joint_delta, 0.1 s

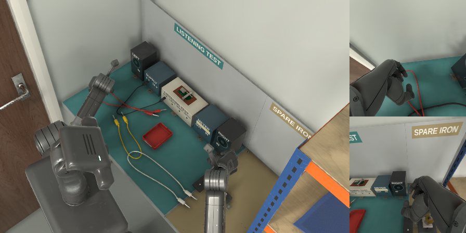R joints 41 19 -48 103 28 -65 76, 513 37 1000, 6 64 -77, 100 -9 0, 10, tips 18 29 107, 18 65 108, 6 43 74, -10 40 66, -22 39 60. L joints 2 22 34 98 -9 -88 91, 341 614 870, 44 6 -90, 42 -89 15, 10, tips 17 -29 106, 17 -65 108, 7 -43 74, -10 -40 66, -21 -39 60. Torso joints 378. Base. Camera -63 -465 2311, 34 46 -82, 85 -53 5

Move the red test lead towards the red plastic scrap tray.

R500500500500499500500501t500500499i500500500m500500501r500500500l501500501 L426475520533453546547501t500500499i500499500m500500500l500500500 B500500500
